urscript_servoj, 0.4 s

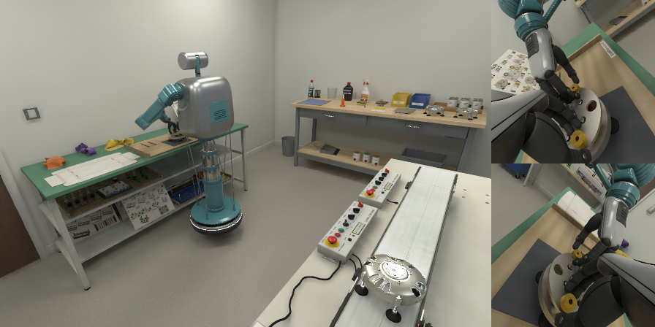R joints 45 33 -65 104 61 -59 -17, 398 -48 104, 1 -1 -100, 25 97 -1, 31, tips 15 24 124, 24 70 125, 7 70 125. L joints 43 35 -62 106 57 -59 -11, 400 64 105, -1 1 -100, -36 93 1, 32, tips 15 -24 124, 24 -70 125, 7 -70 125. Torso joints 411. Base. Camera -1534 1245 739, 62 -67 -41, -75 -66 -4
servoj([0.7870, 0.5723, -1.1323, 1.8100, 1.0585, -1.0250, -0.3041]) # right
rq_move(172) # right
set_thumb([0.015, 0.024, 0.124]) # right
set_index([0.024, 0.070, 0.125]) # right
set_middle([0.007, 0.070, 0.125]) # right
servoj([0.7438, 0.6157, -1.0884, 1.8573, 1.0006, -1.0266, -0.1943]) # left
rq_move(170) # left
set_thumb([0.015, -0.024, 0.124]) # left
set_index([0.024, -0.070, 0.125]) # left
set_middle([0.007, -0.070, 0.125]) # left
set_torso([0.411])
set_base([0.000, 0.000, 0.0000])

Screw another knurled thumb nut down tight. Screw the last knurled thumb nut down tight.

servoj([0.9970, 0.3708, -1.2200, 1.3625, 1.6129, -1.3802, -1.3821]) # right
rq_move(188) # right
set_thumb([0.015, 0.029, 0.124]) # right
set_index([0.024, 0.066, 0.125]) # right
set_middle([0.007, 0.066, 0.125]) # right
servoj([0.4903, 0.4504, -0.9804, 2.0475, 0.1764, -1.4059, 0.7902]) # left
rq_move(186) # left
set_thumb([0.015, -0.028, 0.124]) # left
set_index([0.024, -0.066, 0.125]) # left
set_middle([0.007, -0.065, 0.125]) # left
